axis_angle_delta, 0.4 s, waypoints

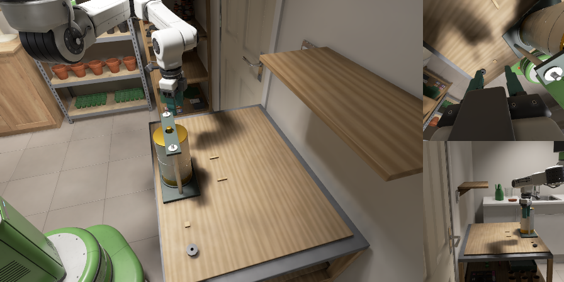R 581 -134 200, 0 0 -100, -87 -49 0, 50. Base. Camera 203 -724 658, 50 54 -67, 72 -69 -2

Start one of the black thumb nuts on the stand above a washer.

position: -0.7 1.7 -5.4; rotation: 0.00 0.00 1.00 26.0
base: 0.0 0.0 0.0
